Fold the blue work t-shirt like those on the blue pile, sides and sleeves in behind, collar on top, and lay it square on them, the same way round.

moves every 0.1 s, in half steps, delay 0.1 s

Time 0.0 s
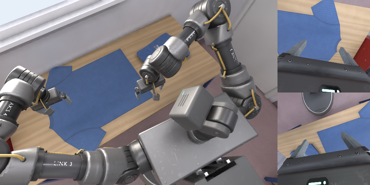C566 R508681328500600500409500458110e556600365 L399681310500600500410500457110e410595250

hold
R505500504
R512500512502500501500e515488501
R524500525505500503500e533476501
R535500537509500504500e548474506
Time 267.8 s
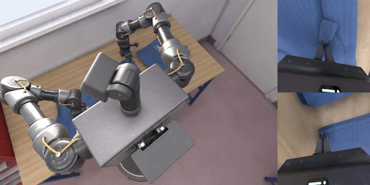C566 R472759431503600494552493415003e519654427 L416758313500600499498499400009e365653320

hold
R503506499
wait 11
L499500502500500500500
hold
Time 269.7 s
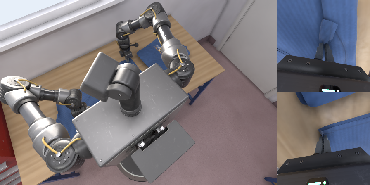C566 R472759430503600494552493415003e519654427 L416757313500600499498499400004e365653320

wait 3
L499502502500500500515
L499502502500500500503
L499502502500500500495
hold
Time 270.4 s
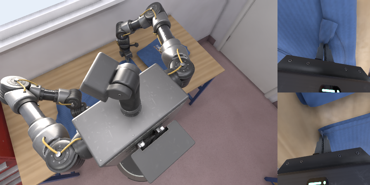C566 R472759430503600494552493415003e519654427 L416757313500600499498499400018e365653320

hold
hold
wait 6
L501498503
L499492506e491504491
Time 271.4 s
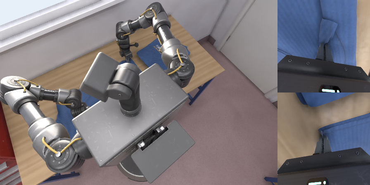C566 R472759430503600494552493415003e519654427 L416757313500600499498499400004e365653320

L500482509498498499500e491502487
R502508501 L500474509494498499500e486498487
L498472513492498498500e491486491
L496476518489498499500e494486495
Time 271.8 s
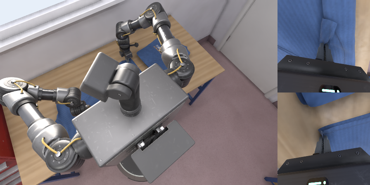C566 R472759430503600494552493415003e519654427 L416754315501600497499497400004e363652318

L494484522487498500500
L492488525482498500500
L491492527482498500500
L490492529482498500500
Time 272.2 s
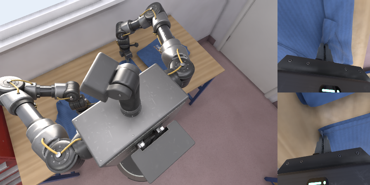C566 R472759430503600494552493415003e519654427 L415750319501599487500487401004e364649319

L489496528482500500500
L490498526482500500500
L490502524482498500500
L490504524482498500500
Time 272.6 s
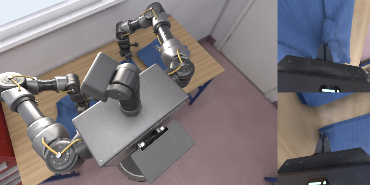C566 R472759430503600494552493415003e519654427 L413750324501597476501476403004e367647322

L490510524482498500500
L489514523482500500500
L490516520484500501500
L492516516487500500500
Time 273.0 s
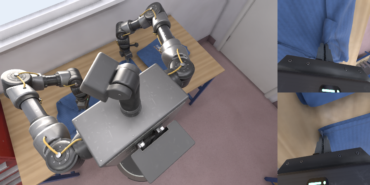C566 R472759430503600494552493415003e519654427 L411751328501594466502466406004e370649325

L494512513491500500500
L496510509
L497506505497500501500
L499502502
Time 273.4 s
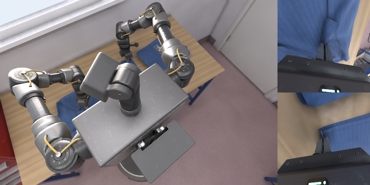C566 R472759430503600494552493415003e519654427 L410754330501591459502459409004e373651328

hold
hold
hold
L501502498503500499500
L501502494504498500500
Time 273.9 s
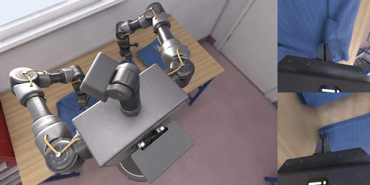C566 R472759430503600494552493415003e519654427 L410754330501591459502459409004e373651328

L502504487509498500500
L501504485512498499500
L504504482513498500500
L504504482513498500500
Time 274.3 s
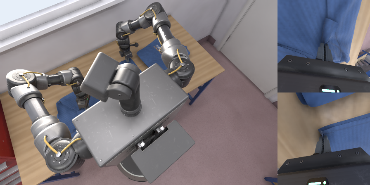C566 R472759430503600494552493415003e519654427 L410754328502593464503464407004e370651326

L504504482513498500500
L502504483513498500500
L502504487511498501500
L503502490509498500514
